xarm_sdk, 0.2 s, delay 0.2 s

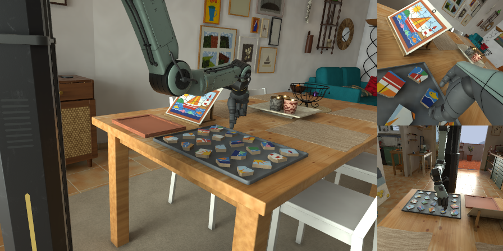R 596 316 65, 0 -2 -100, 62 78 -1, 40, tips 20 15 149, 20 97 150, 7 52 90, -13 48 80. Base. Camera -23 -691 371, 36 89 -27, 93 -36 5
arm.set_servo_cartesian([595.5, 316.1, 65.5, -179.2, 0.5, 141.5])
arm.set_gripper_position(298)
arm.move_thumb(19.6, 14.9, 148.6)
arm.move_index(19.7, 96.7, 149.8)
arm.move_middle(7.5, 52.0, 90.0)
arm.move_ring(-13.4, 48.3, 80.2)
base.move(0.0, 0.0, 0.0)

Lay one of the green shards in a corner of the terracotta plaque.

arm.set_servo_cartesian([598.0, 319.9, 63.7, -179.8, 0.4, 141.6])
arm.move_thumb(19.2, 14.4, 148.6)
arm.move_index(19.7, 96.6, 149.8)
arm.move_middle(7.4, 52.0, 89.4)
arm.move_ring(-13.4, 48.3, 80.0)
